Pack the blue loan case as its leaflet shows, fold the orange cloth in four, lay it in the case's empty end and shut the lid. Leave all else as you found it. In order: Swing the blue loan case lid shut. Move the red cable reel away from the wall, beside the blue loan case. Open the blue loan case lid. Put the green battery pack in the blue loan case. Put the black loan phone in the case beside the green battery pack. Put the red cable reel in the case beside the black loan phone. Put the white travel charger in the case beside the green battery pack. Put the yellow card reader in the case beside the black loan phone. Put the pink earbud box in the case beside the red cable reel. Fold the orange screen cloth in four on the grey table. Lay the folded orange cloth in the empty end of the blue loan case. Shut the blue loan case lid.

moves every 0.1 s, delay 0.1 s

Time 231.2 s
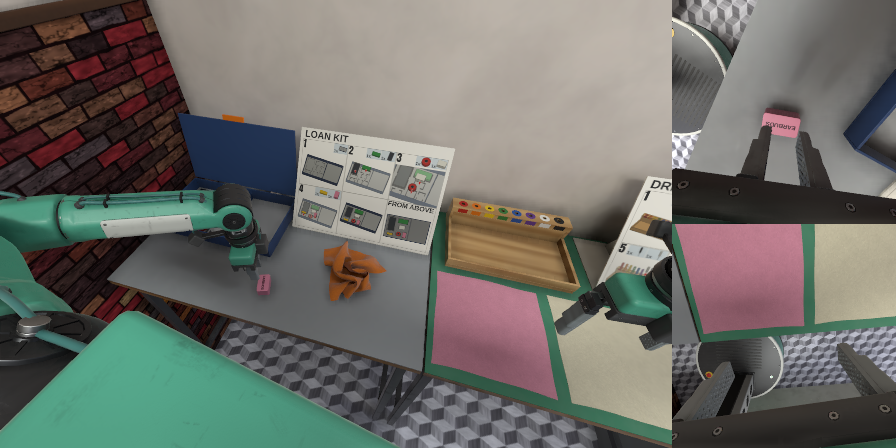C547 R605610294500600500598500481110e661559219 L452648350500600500494500600027e367575317 E524546

L505518498500501500540
L506525498500501500527
L505526498
L502522498
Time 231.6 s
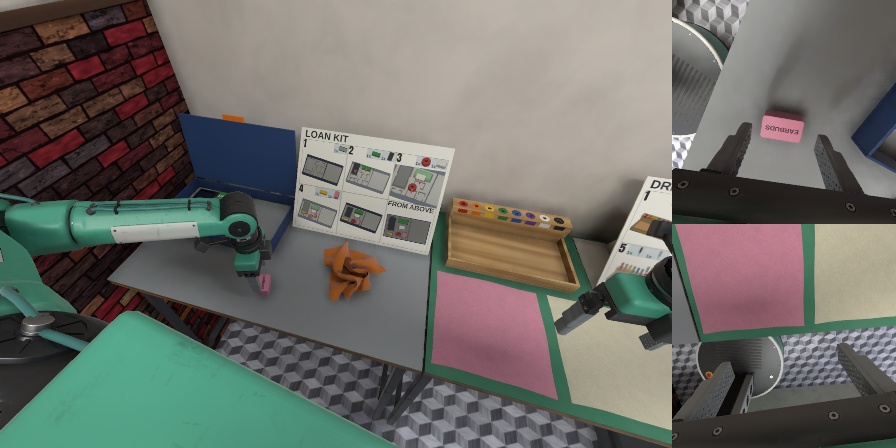C547 R605610294500600500598500481110e661559219 L454656349500600500495500600068e369580319 E524546

L501516498
L500508499
hold
hold
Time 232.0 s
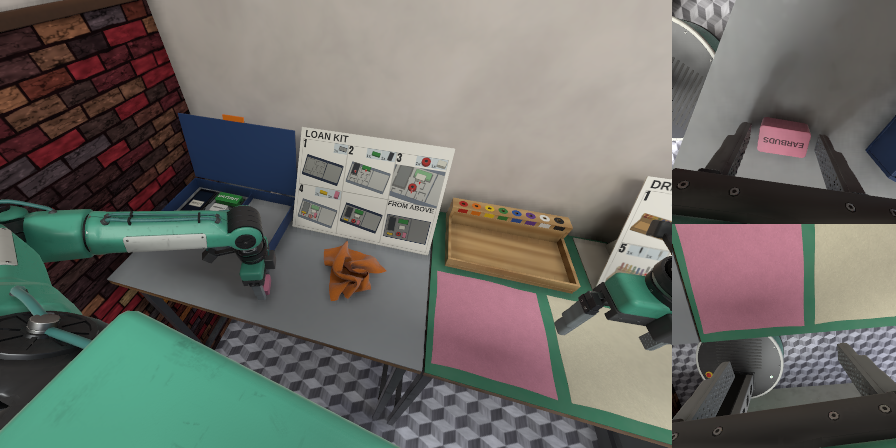C547 R605610294500600500598500481110e661559219 L454662349500600500495500600068e370582319 E524546

hold
L500499499500500500460
L500499499500500500460
L500499499500500500460
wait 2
L499499499500500500460
